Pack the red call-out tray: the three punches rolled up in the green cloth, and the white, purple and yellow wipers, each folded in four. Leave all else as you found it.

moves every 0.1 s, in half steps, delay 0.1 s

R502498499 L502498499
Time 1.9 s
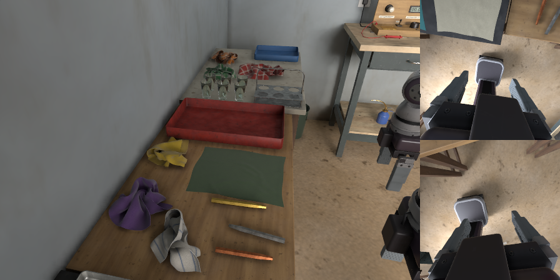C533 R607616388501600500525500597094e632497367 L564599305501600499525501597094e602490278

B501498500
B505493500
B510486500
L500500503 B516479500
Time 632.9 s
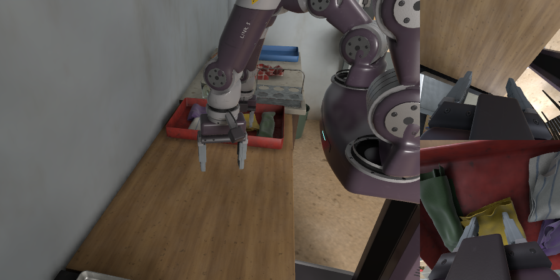C533 R530652511500600500401500515055e548529494 L504606384500600500600500509079e538489371

R480456487500510500500
R479460489500508500500
R488474493500504500500
R497490497
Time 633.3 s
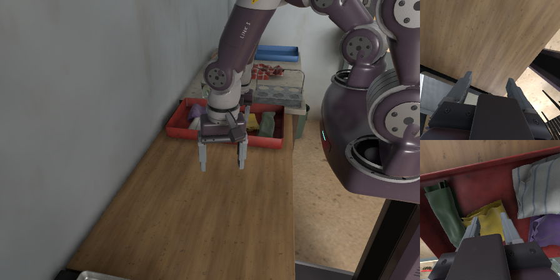C533 R525644508500600501402500521048e548523490 L504606384500600500600500509079e538489371

hold
hold
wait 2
R502500499
hold
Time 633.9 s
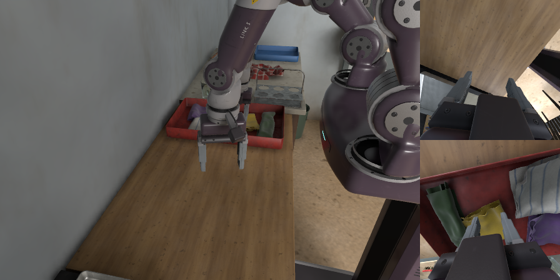C533 R525643508500600500402500522048e548522489 L504606384500600500600500509079e538489371

hold
hold
R478494494500514500490
R454490489500526500479
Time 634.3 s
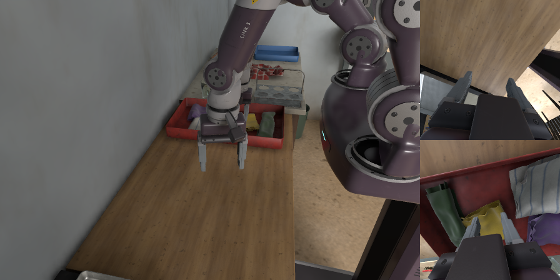C533 R524643508501600500403500523048e548522489 L504606384500600500600500509079e538489371

R443492488500532500500
R439496489499534502489
R439498487499536502500
R439498487501536502492
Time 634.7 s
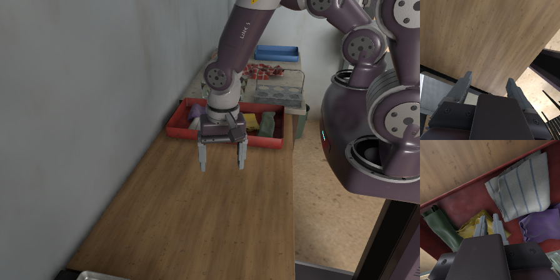C533 R511642506500600500411500546016e543525486 L504606384500600500600500509079e538489371

R439498487500536500500
R441498489500534500494
R452498490501528502500
R465498493501520502500
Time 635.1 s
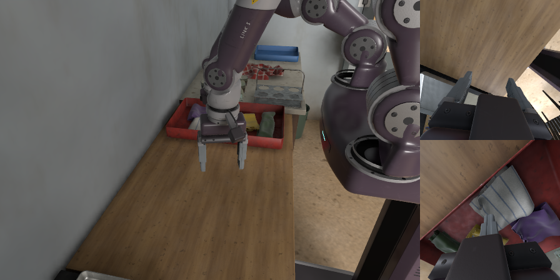C533 R498642503501600501426500567000e537530482 L504606384500600500600500509079e538489371

R482498496499510502500
hold
hold
R504498499500500500500
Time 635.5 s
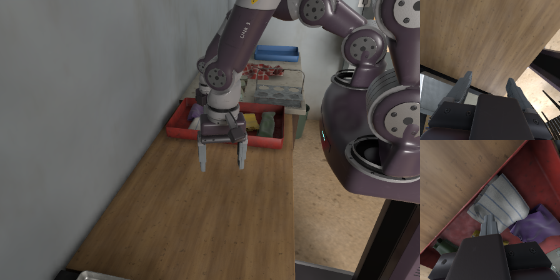C533 R495642503500600500431500572000e535532481 L504606384500600500600500509079e538489371

hold
R501500498
R501506498
R503514495
R504524491
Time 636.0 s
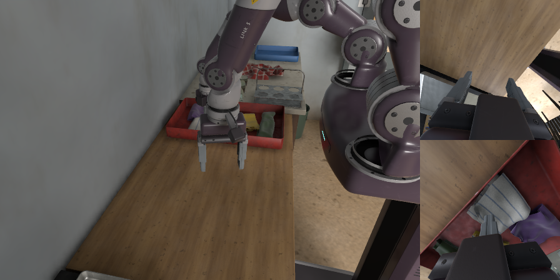C533 R495643503500600500431500572000e535532482 L504606384500600500600500509079e538489371

R503530489
R505528488502502499500
R509520487
R513512486
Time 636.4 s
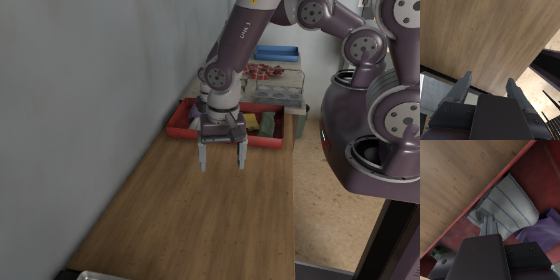C533 R496649501501600500431500573000e534537481 L504606384500600500600500509079e538489371

R515506486
R517502485
R515502488
R515502488
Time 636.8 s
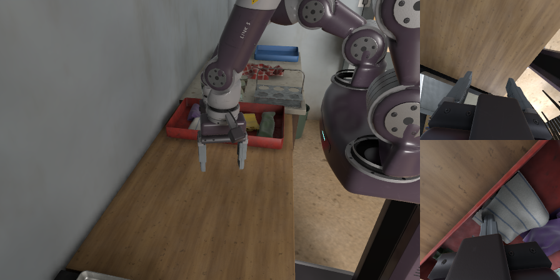C533 R499651498500600501431500573000e534536480 L504606384500600500600500509079e538489371

R513504486
R513504486
R511504489
R511502489
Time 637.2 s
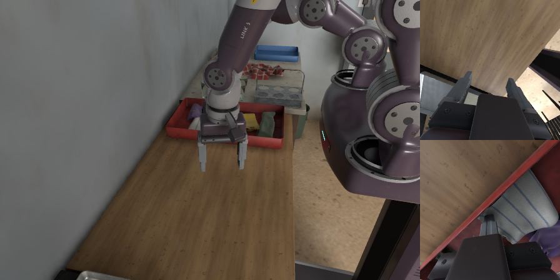C533 R501652496500600501431500573000e534536479 L504606384500600500600500509079e538489371

R508502492
R505500495
hold
hold
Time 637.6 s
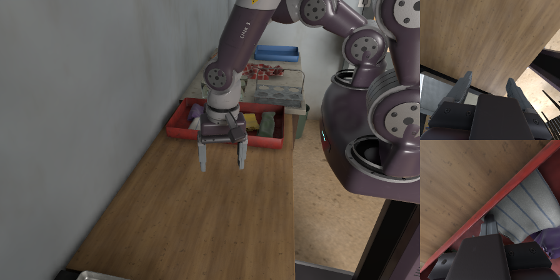C533 R502653494501600501431500573000e534535478 L504606384500600500600500509079e538489371

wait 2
R502500499
R502502499
R502502499
R500502500
R500502500
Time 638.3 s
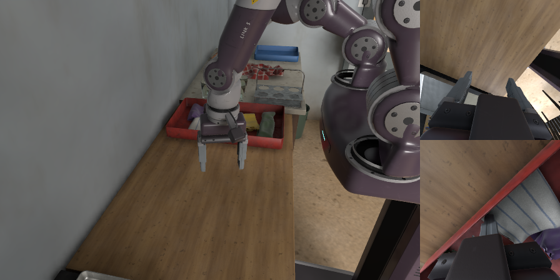C533 R502653494501600501431500573000e534536478 L504606384500600500600500509079e538489371

R502502499
hold
hold
R502496499
R501492498
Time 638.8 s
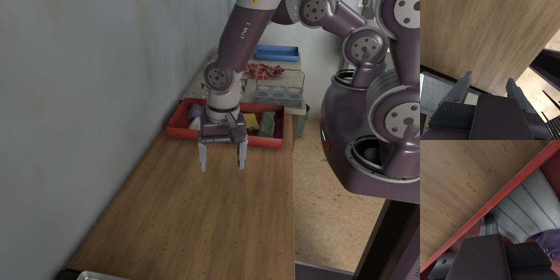C533 R502654494500600501431500573000e534537479 L504606384500600500600500509079e538489371

R501484498
R502476499498500501514
R502468501498498501508
R505464503501498502507
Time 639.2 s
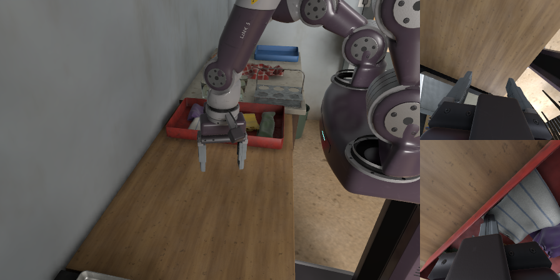C533 R502651494500600500431500573014e535534479 L504606384500600500600500509079e538489371

R509460504
R511456503500500500529
R512458505
R510464506499500498530
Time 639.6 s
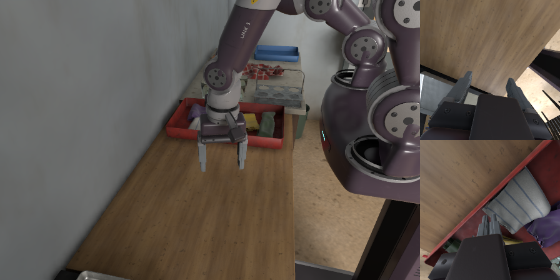C533 R504643495499600500431499572010e537526478 L504606384500600500600500509079e538489371

R509474504
R506482500
R504490499
hold
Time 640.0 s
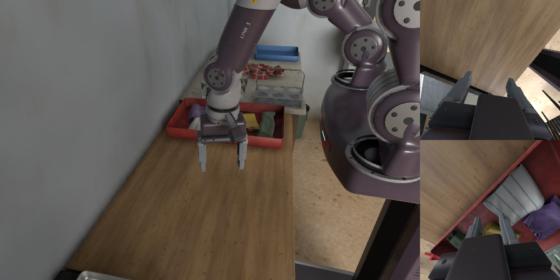C533 R505637496500600500431500572040e539521478 L504606384500600500600500509079e538489371

hold
hold
R505494495500504500503
R511486489500510500507
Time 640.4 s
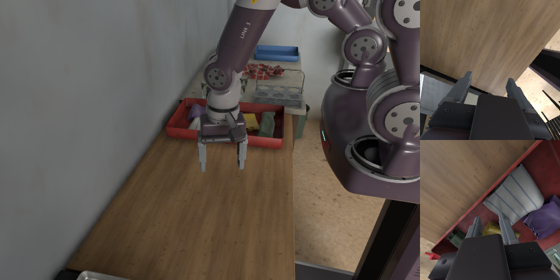C533 R505637496500600500431500572041e539521478 L504606384500600500600500509079e538489371

R520476480501516502500
R526468474500520500507
R533458467498526501500
R535454462498530501507
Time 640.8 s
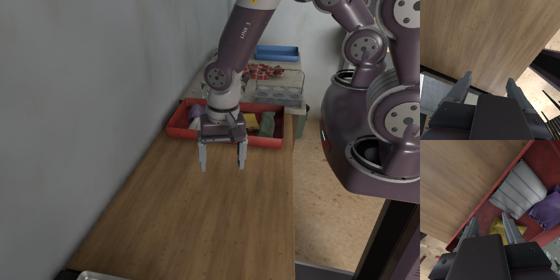C533 R510631491500600500441500581054e542516476 L504606384500600500600500509079e538489371

R539452461499532498500
R539452461499532498508
R539452461498532499500
R539452461498532499507
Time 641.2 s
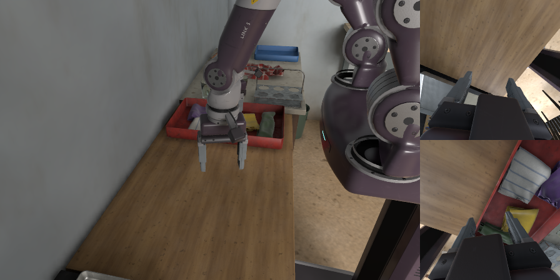C533 R517623484499600500459499591069e548504470 L504606384500600500600500509079e538489371

R539452461499532498500
R539452461499532498507
R539452461498532499500
R537452461498532501505
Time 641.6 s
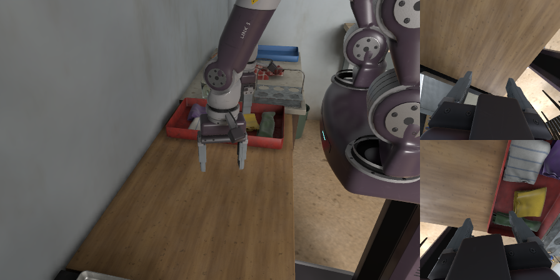C533 R525612476499600500482499598083e557494464 L504606384500600500600500509079e538489371

R534458464498528501500
R529464470498524499500
R521472478499516498500
R513482486499510498500
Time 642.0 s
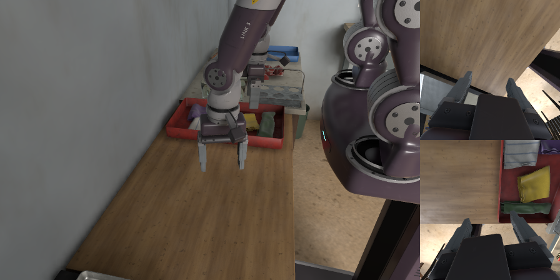C533 R532603468499600500505500600088e566486458 L504606384500600500600500509079e538489371

R509492494
R503496497498502501503
hold
R502498499500500500500
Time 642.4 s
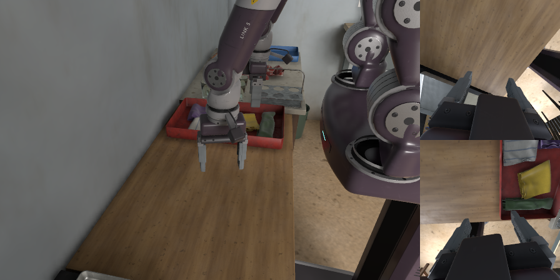C533 R533601467499600500508501600091e569485456 L504606384500600500600500509079e538489371

hold
hold
hold
hold
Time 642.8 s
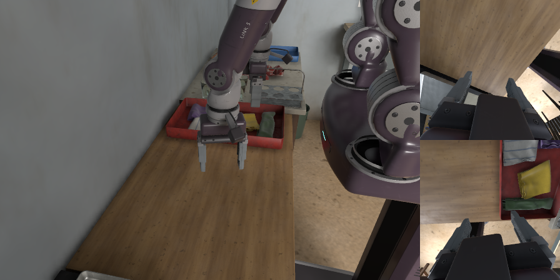C533 R533601467499600500508500600091e569485456 L504606384500600500600500509079e538489371

hold
hold
hold
hold
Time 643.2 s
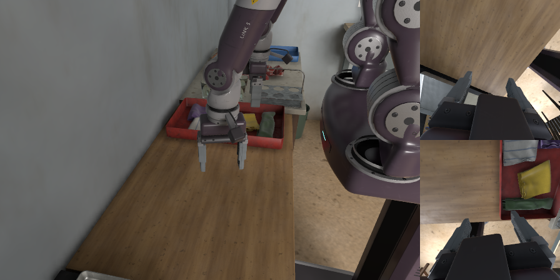C533 R533601467499600500508500600091e569485456 L504606384500600500600500509079e538489371

done
